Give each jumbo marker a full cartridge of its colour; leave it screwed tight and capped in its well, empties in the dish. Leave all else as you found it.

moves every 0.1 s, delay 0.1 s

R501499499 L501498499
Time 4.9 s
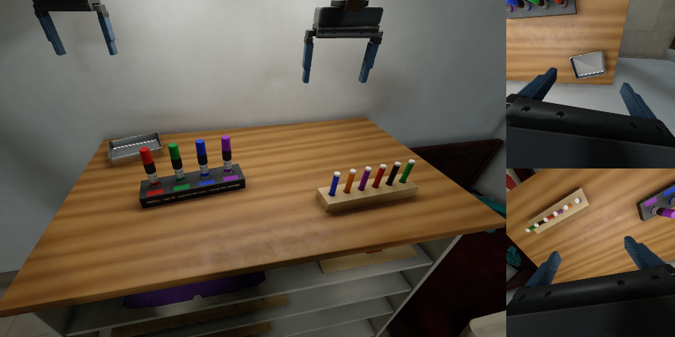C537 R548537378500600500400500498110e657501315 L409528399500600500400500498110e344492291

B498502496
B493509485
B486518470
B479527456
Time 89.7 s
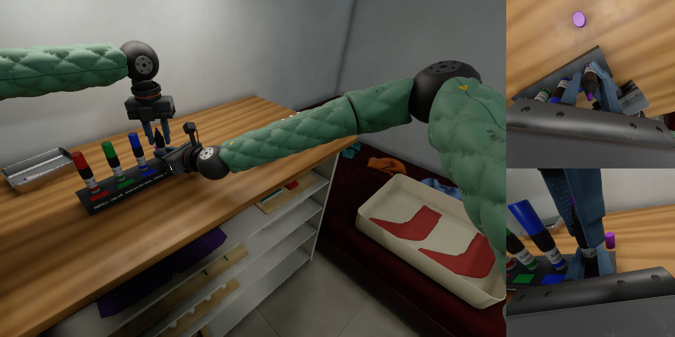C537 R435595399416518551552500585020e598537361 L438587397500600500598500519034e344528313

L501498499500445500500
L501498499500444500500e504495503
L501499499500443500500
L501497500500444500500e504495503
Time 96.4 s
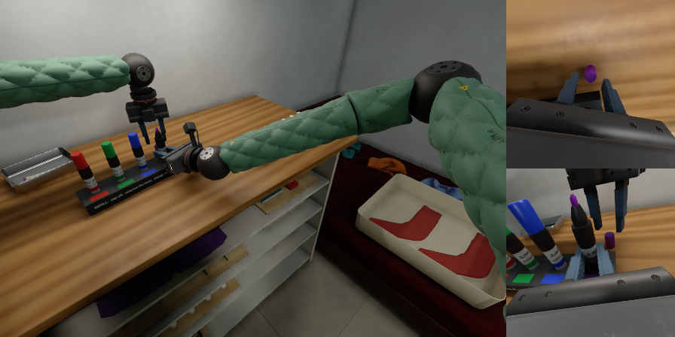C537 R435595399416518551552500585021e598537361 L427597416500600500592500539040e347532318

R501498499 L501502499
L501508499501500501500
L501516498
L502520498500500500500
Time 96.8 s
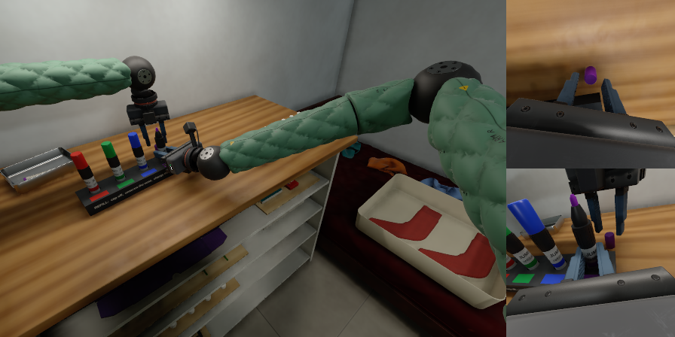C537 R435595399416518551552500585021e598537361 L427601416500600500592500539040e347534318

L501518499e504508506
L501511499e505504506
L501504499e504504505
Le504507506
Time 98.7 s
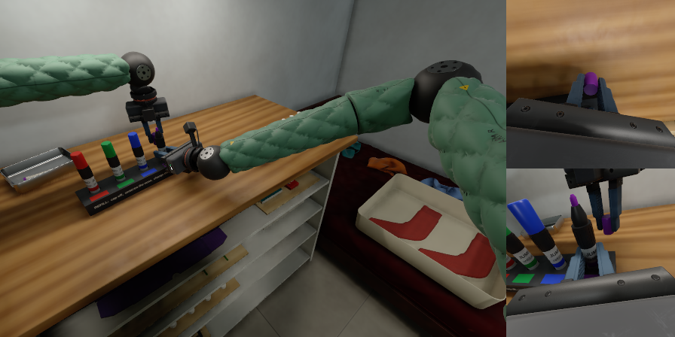C537 R435595399416518551552500585021e598537360 L428593415500600500592500539022e347530317

L514443477e503480496
L517449471e502482495
L520462467e501487496
L520478466e500492497
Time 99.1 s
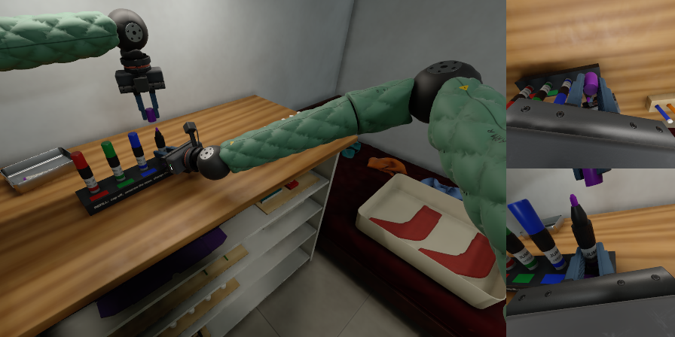C537 R435595399416517551552500585021e598537361 L433570407500600500592500539022e347521314

L514504476
L507520489
L503523496
L501515499
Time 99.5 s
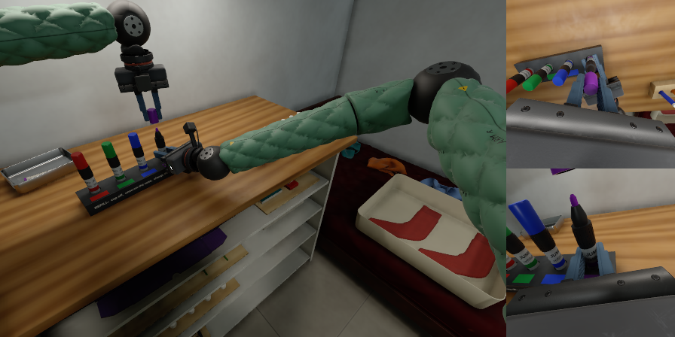C537 R435595399416518551552500585021e598537361 L438571397500600500592500539022e345521312

L501506499
hold
L502498498
hold
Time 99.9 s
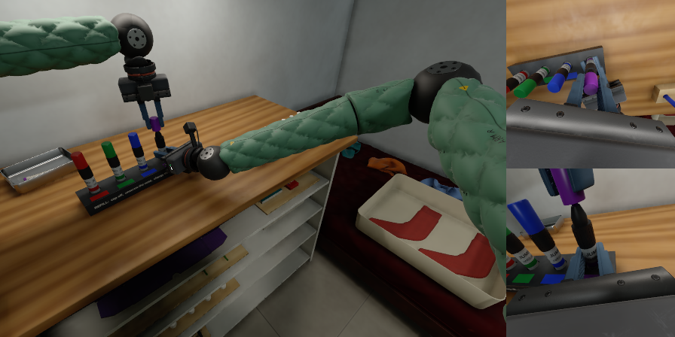C537 R435595399416518551552500585021e598537361 L438574397500600500592500539022e345522312

L501499499
hold
hold
hold
L501499499
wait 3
L501502499
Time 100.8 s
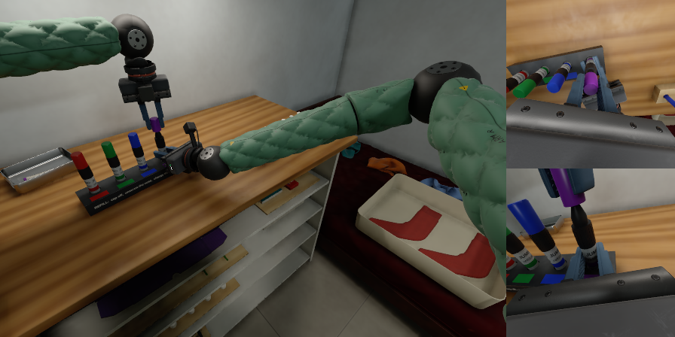C537 R435595399416518551552500585021e598537361 L438574397500600500592500539022e345522312

L501507499
L501512499
L501514499e502506505
L501512499
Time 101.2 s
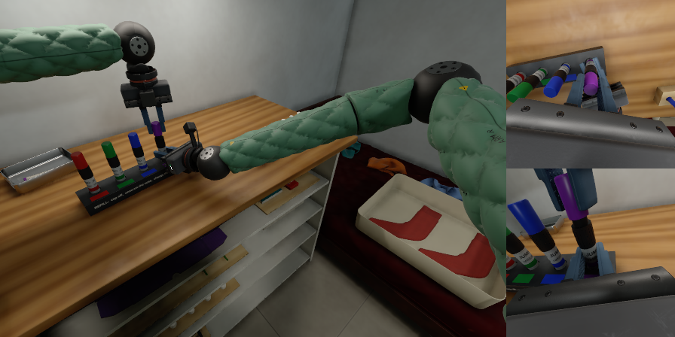C537 R435596399416518551552500585021e598537361 L439580397500600500592500539022e345524312

L501508499
L500509499
L500511499
L500512500
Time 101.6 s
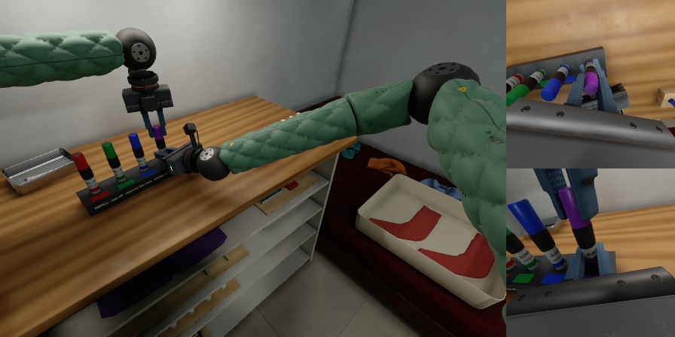C537 R435596400416518551552500585021e598538361 L438580397500600500592500539022e344525313

L500511500
L501507499
L501503499
R501499499 L500499499
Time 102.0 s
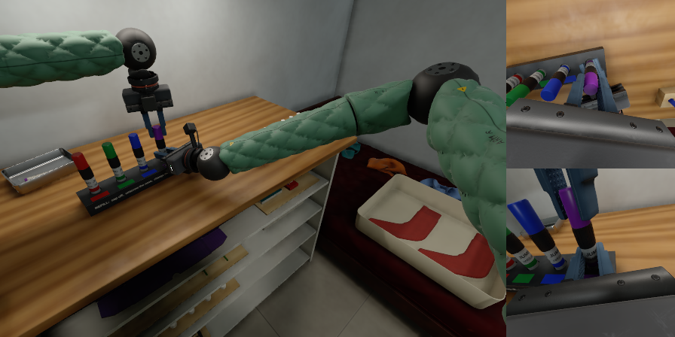C537 R435596399416518551552500585021e598538361 L438580397500600500592500539022e344525313

L500496499
hold
L501496499
hold
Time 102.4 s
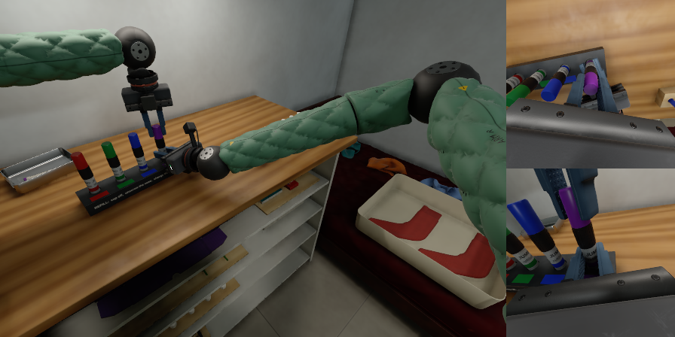C537 R435596399416518551552500585021e598538361 L438580397500600500592500539022e344525312

hold
R501500499500500500520 L501496499501500500518
R501500499
hold
hold
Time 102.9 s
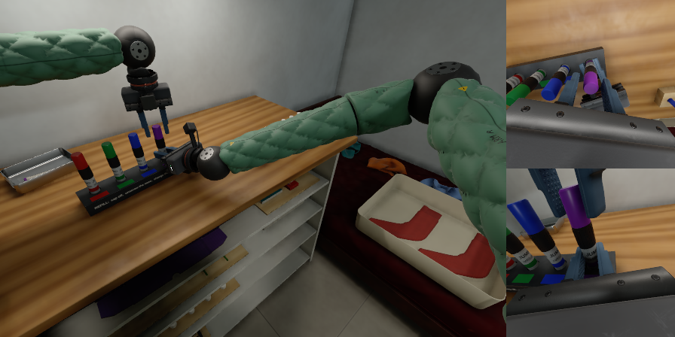C537 R435596399416518551552500585035e598538361 L438579397500600501592500539040e344525312

hold
hold
R504497496 L501494499
R511496493 L501487499
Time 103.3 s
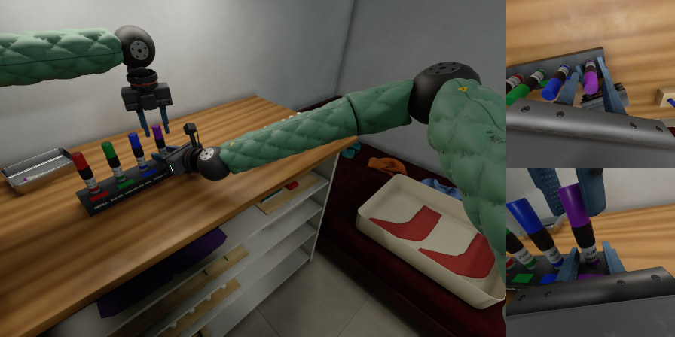C537 R435596399416518551552500585041e598538361 L438579397500600500592500539040e344525312

R518494485 L499478497e504492501
R522492476 L495469492
R512493470 L487473484
R489495468 L477489475
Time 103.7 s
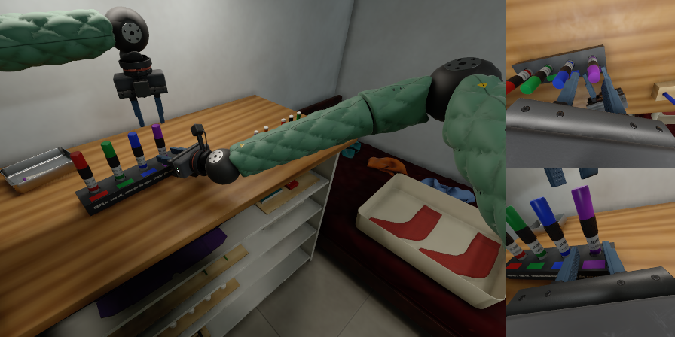C537 R442593390416517552552500585041e604535358 L435568394500600501592500539040e342521308

R476499472e472498507 L474502475
R477500480 L479504480
R489499489 L491501487e494503493
R498497495 L499499494
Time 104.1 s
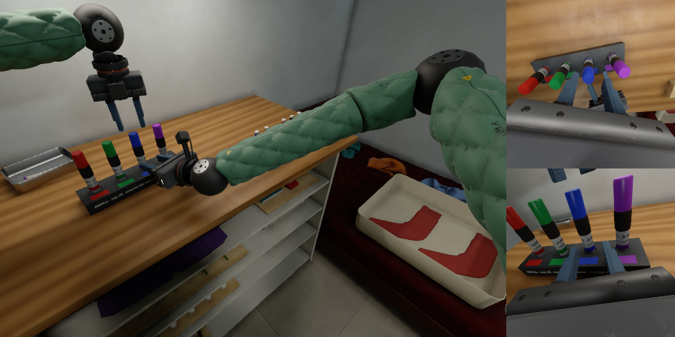C537 R435593382416518551552500585041e597533361 L428570386501600501592499539040e336524300

hold
L501499499
hold
hold
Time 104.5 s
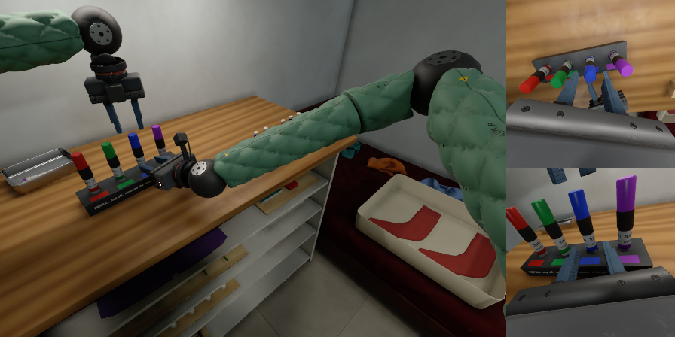C537 R434594381416518551552500585041e596533361 L427570385500600500592500539040e335524299

R496499502 L501503499
R491500505 L502508499
R484502509 L501516499
R479503511 L500520499
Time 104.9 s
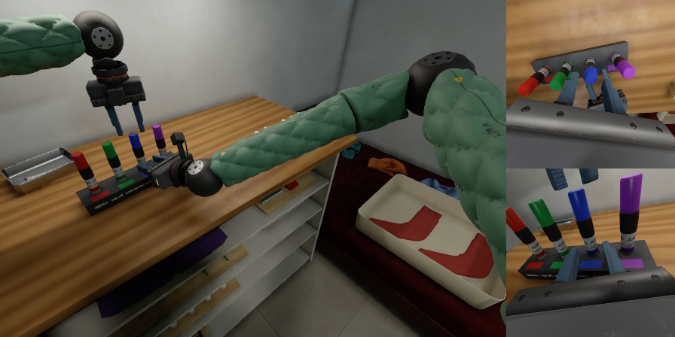C537 R430594384416518551552500585041e592534362 L427574385500600500592500539040e335526300

R482503510 L500518499
R488501506 L501511499
R495499503 L502504498
L501500498500500501500
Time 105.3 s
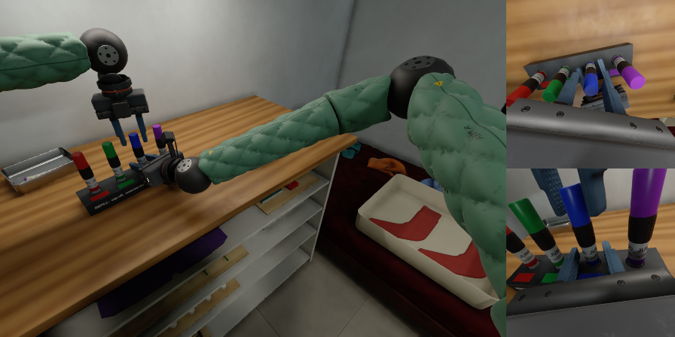C537 R424596387416518551552500585041e587536363 L427580385500600500592500539040e334528300

Le503497503
hold
hold
R501498499501500500460 L501498499500500500460
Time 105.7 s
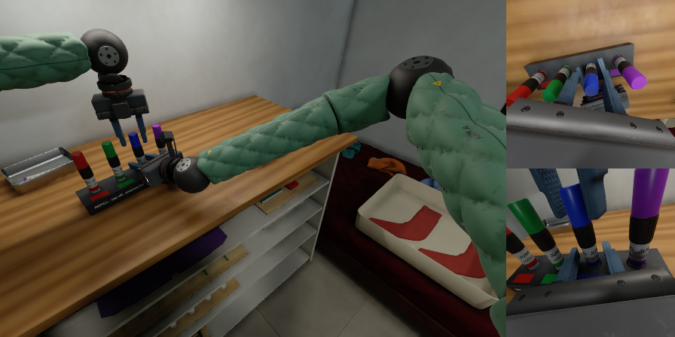C537 R424595387416518551552500585041e586536363 L427580385500600500592500539040e335527299

hold
R501498499
hold
L501498499
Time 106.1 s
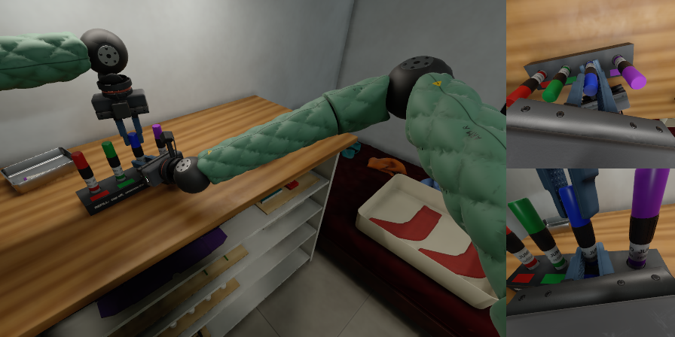C537 R424595387416517551552500585021e586536363 L427580385500600500592500539022e335527299

L501492499
L501485499
L501472499
L498464502499498500500
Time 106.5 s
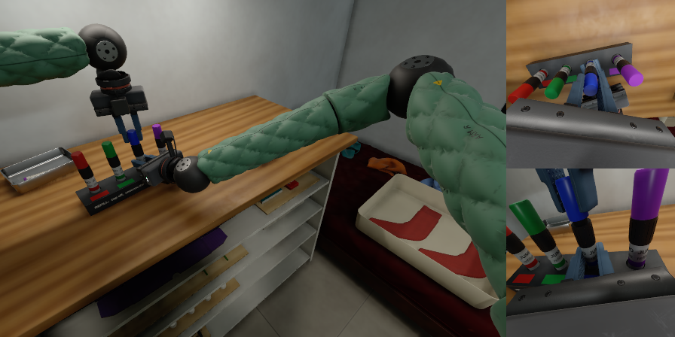C537 R424595387416517552552499585020e586536363 L427574385500600500592500539022e335525299

L486473513500493500500
L474490523500488500500e501500502
L467512528500486500500e500507503
L470531526500487500500e499513504
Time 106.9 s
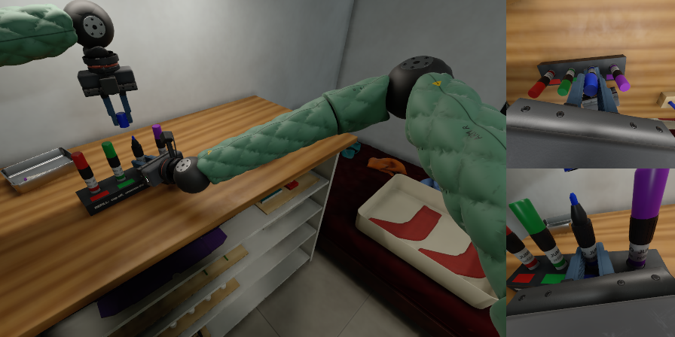C537 R424596387416517552552499585020e586536363 L419568392500600500587500550022e335524299

L478543519500490500500
L485546513501493501500
L492546506501496501500
L496542503501498500500e501516507
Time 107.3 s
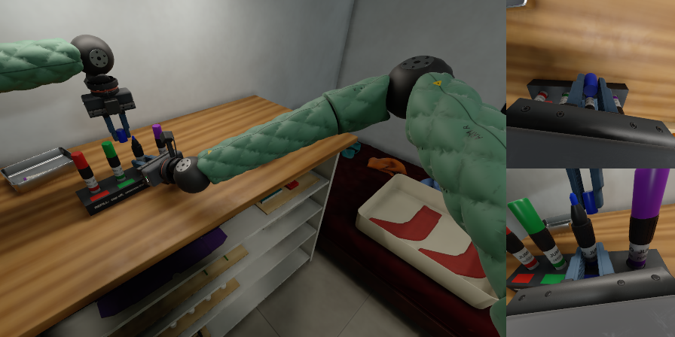C537 R424595387416517552552499585020e586536363 L410589400500600499579500561022e334532299

L499540501e501514506
L500535500e503513508
L501528500
L501517500
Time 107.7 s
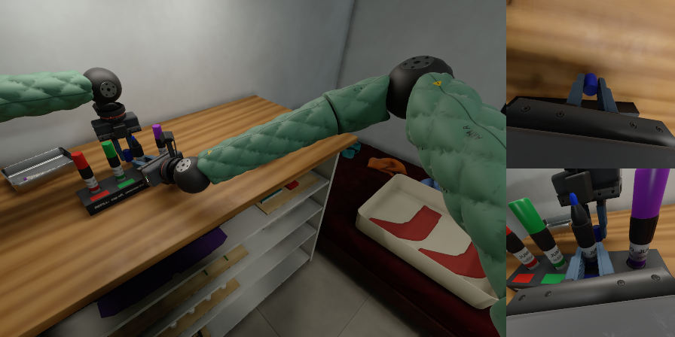C537 R424595387416517552552499585020e586536363 L409605401500600500579500561022e333536300

L501508499
hold
hold
hold
L501500499500499500514
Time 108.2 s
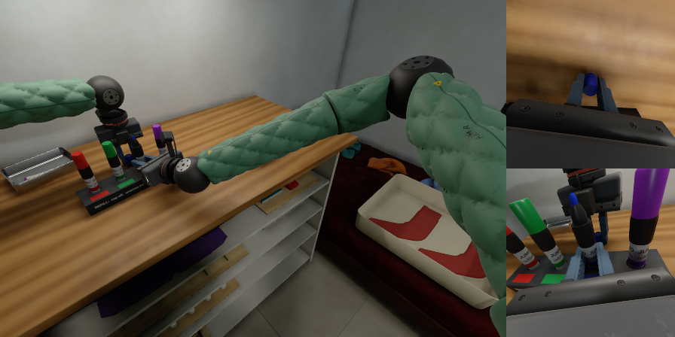C537 R424595387416517552552499585020e586536363 L409607401500600500579500561022e333537301

hold
hold
hold
L501492498
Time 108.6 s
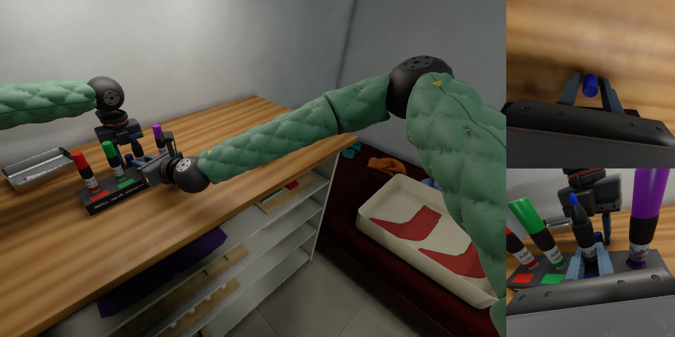C537 R424595387416517552552499585020e586535363 L409608401500600500578500562036e333538301

L501485498
L501473499500501500500
L502461499500502500500e504488503
L505450496500509500500e505484503
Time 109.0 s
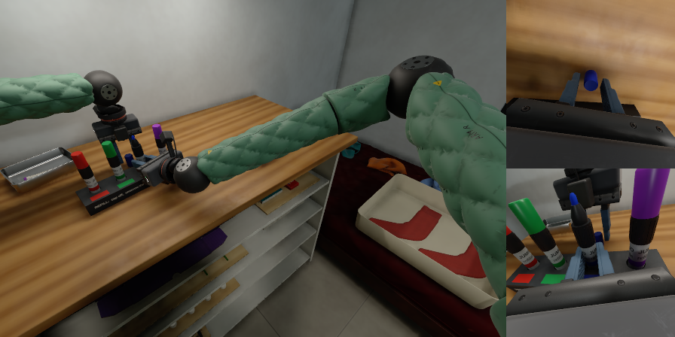C537 R424595387416517552552499585020e586536363 L409600401500600500579500561036e333534300

L510446491500519500500e505485503
L515449486500529500500e505487503
L520453482500540501500e506489505
L523459480500546501500e506490505
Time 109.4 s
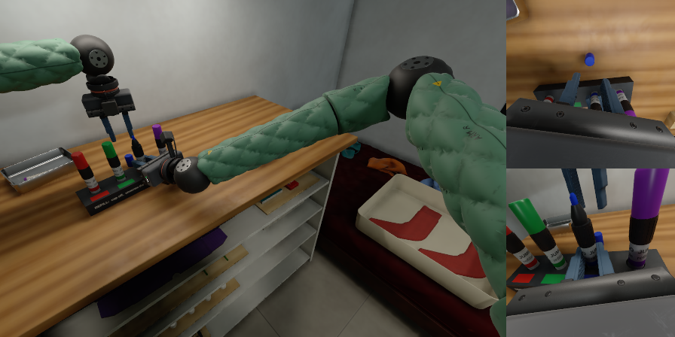C537 R424595387416517552552499585020e586536363 L414579397500600500594500533036e334528299

L524466480500548500500e506492506
L523477479499548500500e505496506
L522490479499547500500e504502507
L518507484500537500500e502507506
